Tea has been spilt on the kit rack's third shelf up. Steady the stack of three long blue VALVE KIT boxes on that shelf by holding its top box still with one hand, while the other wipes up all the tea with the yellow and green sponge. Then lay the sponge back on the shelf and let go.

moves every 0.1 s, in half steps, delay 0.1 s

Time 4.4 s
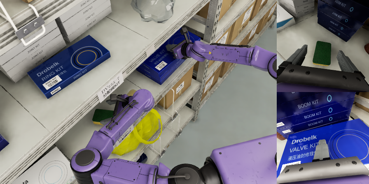C554 R520725477443550565575500566000e612671389 L446735391420559514517500599094e450683313

L488512506
L475526510
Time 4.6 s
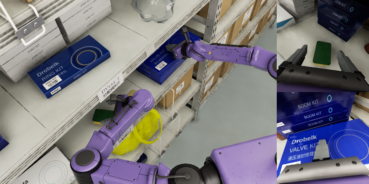C554 R520725477443550565575500566000e612671389 L446735391420559514517500599094e450683313

L465540512
L460552514
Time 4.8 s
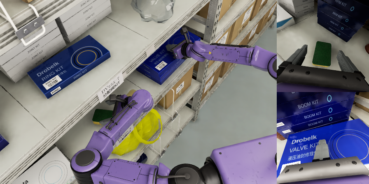C554 R520725477443550565575500566000e612671389 L445737392420558514517500599094e450683313

R501510498 L463554513
L472548511
